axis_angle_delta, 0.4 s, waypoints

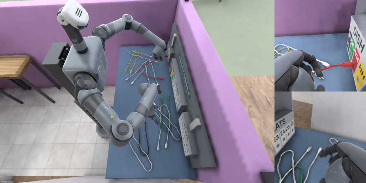R 471 -241 142, 41 0 -91, -17 -98 -8, 71, tips 17 -13 122, 29 105 124, 6 44 75, -13 40 66. L 570 358 98, 44 3 -90, 41 -90 17, 7, tips 17 -30 108, 25 -62 109, 6 -44 75, -13 -40 67. Base. Camera 368 -569 984, -3 53 -85, 100 -1 -4

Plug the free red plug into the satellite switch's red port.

right position: 0.1 0.0 0.0; gripper: 7.1; thumb: 0.0 0.0 0.0; index: 0.0 0.0 0.0; middle: 0.0 0.0 0.0; ring: 0.0 0.0 0.0
left position: -3.6 -15.1 -4.3; rotation: 0.42 0.15 -0.89 11.3; gripper: 0.7; thumb: 0.1 0.1 -0.1; index: 0.0 -0.1 0.0; middle: 0.0 0.0 0.0; ring: 0.0 0.0 -0.1
base: 0.0 0.0 0.0
